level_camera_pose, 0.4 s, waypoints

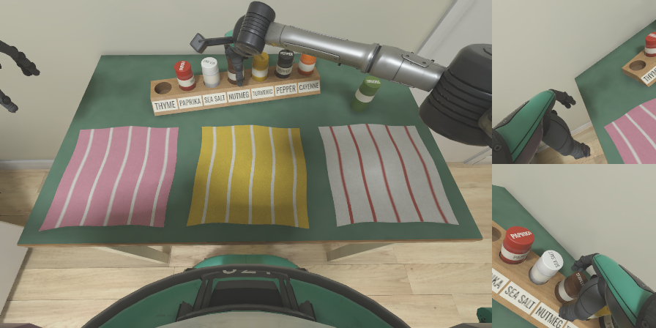R -28 413 514, -3 99 14, -24 -14 96, 75, tips 15 2 124, 24 91 126, 6 92 126, -10 41 63, -21 39 58. L -456 324 349, 0 100 1, 8 1 -100, 84, tips 15 3 124, 23 -96 126, 7 -96 125, -10 -40 66, -21 -39 60. Base. Head 0 55. Camera 482, 0 88 47, 100 0 0
R493603378497599514476486596075t500500500i500500500m500500500r500500500l500500500 L386581337500600501508501400084t500500500i500500500m500500500r500500500l500500500 B500500500 E500500

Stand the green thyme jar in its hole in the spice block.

R493602378497599514476486596078t500499500i500502500m500502500r500499502
